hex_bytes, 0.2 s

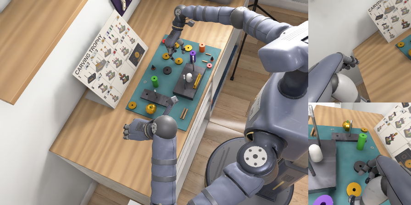R -40 1248 914, 23 92 -33, -81 0 -58, 33, tips 15 14 124, 15 80 125, 6 43 74, -10 40 66, -21 39 60. L -160 952 362, 0 100 0, 91 0 -42, 96, tips 15 12 123, 21 -106 124, 4 -106 125, -13 -107 122, -28 -104 102. Base. Camera 2114, -12 88 45, 99 13 0

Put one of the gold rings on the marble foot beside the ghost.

79C807908800800800A83800800800800800800800800800800800800800800800800800800800800800000800800800800800800800800800800800800800800800800800800
